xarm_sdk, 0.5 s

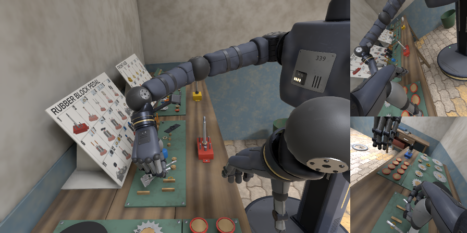R 628 48 67, -24 9 -97, 34 94 0, 0, tips 18 37 107, 19 52 108, 7 45 63, -11 43 56, -22 42 51. L 496 265 140, 1 0 -100, 11 99 0, 96, tips 15 12 123, 21 -106 124, 4 -106 125, -13 -107 122, -28 -104 102. Base. Camera 708 494 447, -24 -87 -42, -95 30 -7
right.set_servo_cartesian([627.6, 47.6, 66.8, 179.7, -14.9, 160.4])
right.set_gripper_position(0)
right.move_thumb(18.0, 36.7, 106.9)
right.move_index(19.5, 52.5, 108.1)
right.move_middle(6.8, 44.6, 63.3)
right.move_ring(-10.5, 42.6, 56.2)
right.move_little(-22.0, 42.1, 51.0)
left.set_servo_cartesian([496.1, 264.8, 140.3, 179.9, 0.5, 173.8])
left.set_gripper_position(850)
left.move_thumb(15.0, 12.0, 123.1)
left.move_index(21.1, -105.7, 124.2)
left.move_middle(4.0, -106.2, 125.3)
left.move_ring(-12.6, -106.9, 121.5)
left.move_little(-28.2, -104.4, 102.2)
base.move(0.0, 0.0, 0.0)

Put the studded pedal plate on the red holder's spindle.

right.set_servo_cartesian([630.2, 46.4, 66.5, 179.9, -14.5, 160.4])
right.set_gripper_position(1)
right.move_thumb(18.4, 42.2, 104.1)
right.move_index(20.1, 47.9, 105.0)
right.move_middle(6.8, 44.6, 63.6)
right.move_ring(-10.3, 42.5, 56.3)
right.move_little(-21.6, 42.0, 51.0)
left.set_servo_cartesian([496.0, 264.6, 140.5, 179.9, 0.5, 173.8])
